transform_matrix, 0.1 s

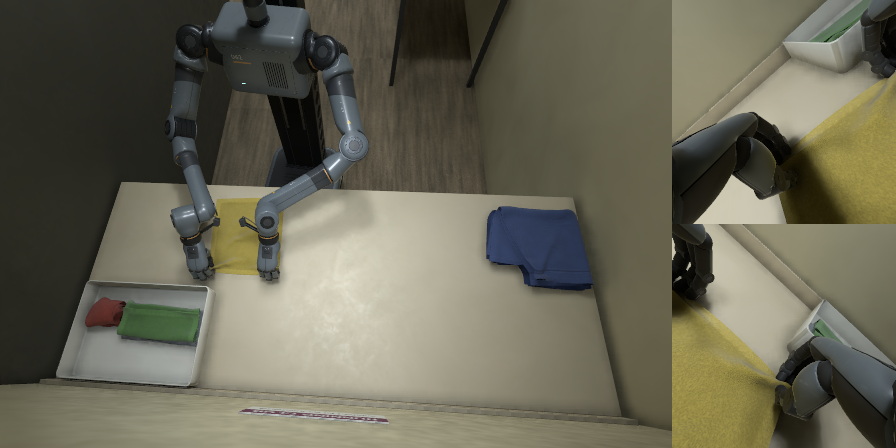R 718 -105 16, 0 1 -100, 97 25 0, 6, tips 18 41 119, 25 60 122, 6 66 123, -14 67 121. L 685 102 18, 1 0 -100, -99 -10 -1, 23, tips 17 -28 123, 25 -69 124, 6 -66 124, -14 -64 121. Base. Camera 964 430 1196, -37 -10 -92, -18 98 -4
right matrix: -0.252 0.968 -0.002 0.718 0.968 0.252 0.009 -0.105 0.009 0.001 -1.000 0.016; gripper: 0.006; thumb: 0.018 0.041 0.119; index: 0.025 0.060 0.122; middle: 0.006 0.066 0.123; ring: -0.014 0.067 0.121
left matrix: 0.103 -0.995 0.012 0.685 -0.995 -0.103 0.004 0.102 -0.003 -0.012 -1.000 0.018; gripper: 0.023; thumb: 0.017 -0.028 0.123; index: 0.025 -0.069 0.124; middle: 0.006 -0.066 0.124; ring: -0.014 -0.064 0.121
base: 0.000 0.000 0.000

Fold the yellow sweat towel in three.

right matrix: -0.250 0.968 -0.008 0.716 0.968 0.250 0.007 -0.106 0.009 -0.006 -1.000 0.012; gripper: 0.000; thumb: 0.019 0.051 0.115; index: 0.024 0.051 0.120; middle: 0.006 0.060 0.122; ring: -0.014 0.062 0.121
left matrix: 0.104 -0.995 0.012 0.683 -0.995 -0.104 0.004 0.102 -0.003 -0.013 -1.000 0.012; gripper: 0.000; thumb: 0.019 -0.050 0.116; index: 0.024 -0.054 0.121; middle: 0.006 -0.059 0.122; ring: -0.014 -0.062 0.121
